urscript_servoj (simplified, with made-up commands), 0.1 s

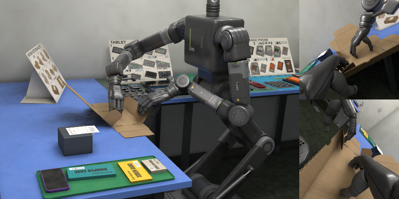R joints 58 41 -79 95 82 -45 -44, 447 -87 17, 15 1 -99, 7 100 2, 77, tips 14 -1 124, 19 91 125, 4 91 125, -12 93 122, -27 93 108. L joints -5 14 -50 128 -33 -69 56, 328 9 41, 31 -20 -93, -95 -2 -31, 61, tips 15 -9 124, 21 -85 125, 4 -84 125, -12 -84 122, -27 -86 109. Torso joints 283. Base. Camera 1020 1663 623, -38 -88 -28, -92 38 4
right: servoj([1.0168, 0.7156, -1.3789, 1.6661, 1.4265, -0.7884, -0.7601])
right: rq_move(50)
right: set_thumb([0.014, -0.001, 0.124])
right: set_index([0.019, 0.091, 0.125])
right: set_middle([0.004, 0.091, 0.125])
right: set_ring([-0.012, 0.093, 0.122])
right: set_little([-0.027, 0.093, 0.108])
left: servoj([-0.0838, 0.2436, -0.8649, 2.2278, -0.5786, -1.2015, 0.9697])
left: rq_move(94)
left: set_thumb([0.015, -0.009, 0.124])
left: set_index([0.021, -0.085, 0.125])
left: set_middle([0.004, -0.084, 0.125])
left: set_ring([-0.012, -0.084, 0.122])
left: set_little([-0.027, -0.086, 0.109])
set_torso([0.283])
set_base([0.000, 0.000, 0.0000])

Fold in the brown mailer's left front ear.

right: servoj([0.9978, 0.7096, -1.3865, 1.6421, 1.4345, -0.7766, -0.7896])
right: rq_move(93)
right: set_thumb([0.016, 0.011, 0.125])
right: set_index([0.020, 0.087, 0.126])
right: set_middle([0.004, 0.089, 0.125])
right: set_little([-0.028, 0.095, 0.108])
left: servoj([-0.0817, 0.2454, -0.8629, 2.2281, -0.5726, -1.2019, 0.9679])
left: rq_move(96)
left: set_index([0.021, -0.084, 0.126])
left: set_middle([0.004, -0.085, 0.125])
set_base([0.000, 0.000, 0.0002])
